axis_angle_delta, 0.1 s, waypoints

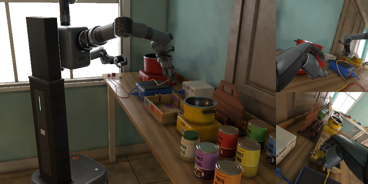R 333 -585 149, 11 -9 -99, -58 -81 1, 18, tips 16 31 123, 25 65 125, 6 64 124, -14 43 56. L 468 -79 140, -45 -81 -37, -65 58 -49, 24, tips 17 -19 123, 26 -74 125, 6 -44 75, -13 -40 66. Base. Camera -988 -1452 574, 73 61 -31, 65 -76 1

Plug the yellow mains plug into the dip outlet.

right position: -0.7 -1.3 -2.3; rotation: -0.76 -0.11 -0.64 3.9; gripper: 0.4; thumb: 0.9 4.2 -2.3; index: -0.2 -2.9 -1.3; middle: 0.0 -2.2 -1.2; ring: 0.0 -0.1 0.0
left position: 0.0 0.0 0.0; rotation: -0.04 -0.12 0.99 0.5; gripper: 2.4; thumb: 0.1 0.1 0.0; index: 0.0 0.1 0.0; middle: 0.0 0.0 0.0; ring: 0.0 0.0 0.0
base: 0.0 0.0 0.0
